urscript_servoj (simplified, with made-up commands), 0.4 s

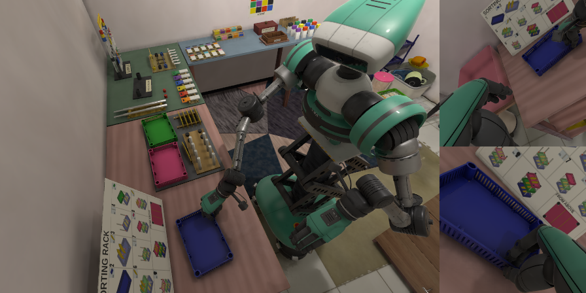R joints 68 -1 -80 58 26 -63 63, 594 104 26, 1 -1 -100, 99 10 1, 0, tips 15 40 124, 24 52 125, 7 52 125, -10 41 58, -22 41 52. L joints -4 38 35 144 52 -102 14, 357 345 233, 0 0 -100, -100 0 0, 96, tips 15 12 123, 21 -106 124, 4 -106 125, -13 -107 122, -28 -104 102. Torso joints 246. Base. Camera 668 486 907, -20 -62 -76, -94 35 -4
right: servoj([1.1802, -0.0261, -1.4002, 1.0142, 0.4607, -1.0989, 1.1005])
right: rq_move(255)
right: set_thumb([0.015, 0.040, 0.124])
right: set_index([0.024, 0.052, 0.125])
right: set_middle([0.007, 0.052, 0.125])
right: set_ring([-0.010, 0.041, 0.058])
right: set_little([-0.022, 0.041, 0.052])
left: servoj([-0.0718, 0.6717, 0.6151, 2.5159, 0.9018, -1.7802, 0.2486])
left: rq_move(0)
left: set_thumb([0.015, 0.012, 0.123])
left: set_index([0.021, -0.106, 0.124])
left: set_middle([0.004, -0.106, 0.125])
left: set_ring([-0.013, -0.107, 0.122])
left: set_little([-0.028, -0.104, 0.102])
set_torso([0.246])
set_base([0.000, 0.000, 0.0000])

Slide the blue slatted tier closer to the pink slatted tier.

right: servoj([1.1508, 0.0656, -1.4005, 1.1744, 0.4182, -1.1855, 1.1894])
right: set_thumb([0.019, 0.071, 0.108])
right: set_index([0.020, 0.036, 0.118])
right: set_middle([0.005, 0.036, 0.116])
right: set_ring([-0.010, 0.042, 0.056])
right: set_little([-0.021, 0.041, 0.052])
left: servoj([-0.0713, 0.6719, 0.6148, 2.5169, 0.9017, -1.7809, 0.2495])
set_base([0.000, 0.000, 0.0001])
